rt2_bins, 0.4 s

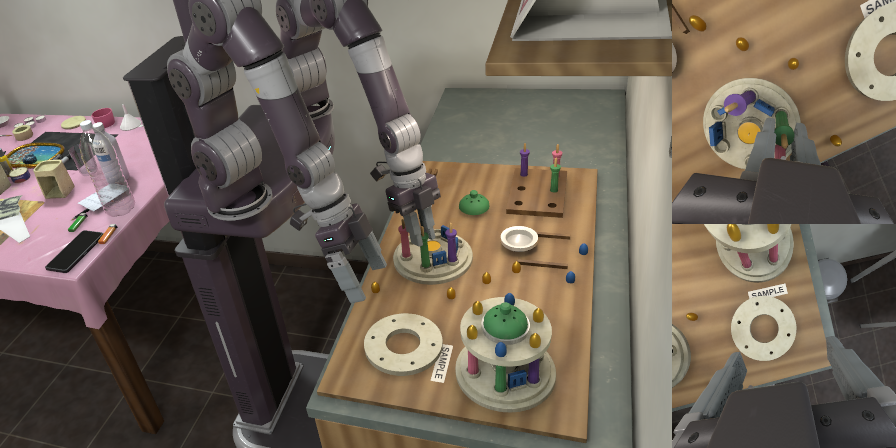R 348 -306 197, 37 -15 -92, -7 -99 13, 94. L 391 -78 119, 16 -13 -98, -62 -78 0, 22. Base. Camera 673 -1109 944, -34 74 -58, 94 31 -14

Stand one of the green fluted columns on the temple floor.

0 128 128 128 128 128 128 0 128 128 122 128 128 128 212 128 128 128
